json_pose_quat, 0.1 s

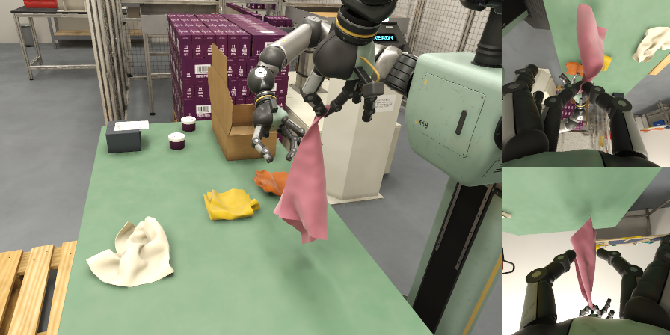R 533 -68 180, 2 82 -57, -100 2 1, 31, tips 0 -25 145, 23 103 129, 0 24 146, -23 101 131. L 546 146 379, -1 -42 -91, 100 0 -1, 0, tips 0 3 143, 23 -77 145, 0 -8 149, -23 -78 145. Base. Camera 836 689 587, -26 -84 -48, -96 27 4
{"right": {"position": [0.533, -0.068, 0.180], "rotation": [0.328, -0.619, 0.636, 0.324], "gripper": 0.031, "thumb": [0.000, -0.025, 0.145], "index": [0.023, 0.103, 0.129], "middle": [0.000, 0.024, 0.146], "ring": [-0.023, 0.101, 0.131]}, "left": {"position": [0.546, 0.146, 0.379], "rotation": [0.148, 0.691, 0.690, -0.157], "gripper": 0.000, "thumb": [0.000, 0.003, 0.143], "index": [0.023, -0.077, 0.145], "middle": [0.000, -0.008, 0.149], "ring": [-0.023, -0.078, 0.145]}, "base": [0.000, 0.000, 0.000]}

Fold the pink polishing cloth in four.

{"right": {"gripper": 0.032, "middle": [0.000, 0.025, 0.147], "ring": [-0.023, 0.103, 0.128]}, "left": {"thumb": [0.000, -0.020, 0.128], "index": [0.023, -0.078, 0.145], "middle": [0.000, 0.036, 0.116]}}
